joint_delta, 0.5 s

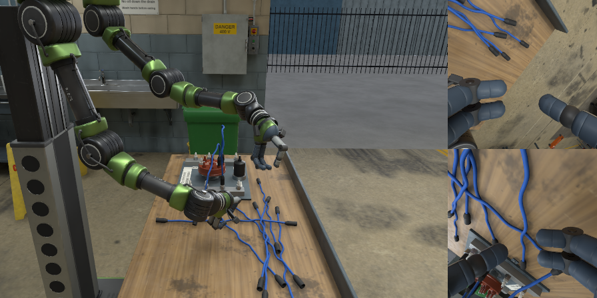R joints 18 11 62 -102 67 -82, 574 -189 93, 16 57 -81, -71 -50 -49, 26, tips 0 -22 129, 12 21 131, -12 21 131. L joints -32 50 40 57 -34 129, 703 -298 334, 14 -53 -84, 52 -68 52, 30, tips 0 24 130, 12 -23 131, -12 -23 131. Torso joints 813. Base. Camera 556 -1206 750, 1 93 -36, 100 0 1

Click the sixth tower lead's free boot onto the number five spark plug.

R500499502500500501501t500500500i500500500m500499500 L505443572540517468499t500501500i500500500m500500500 B500500500
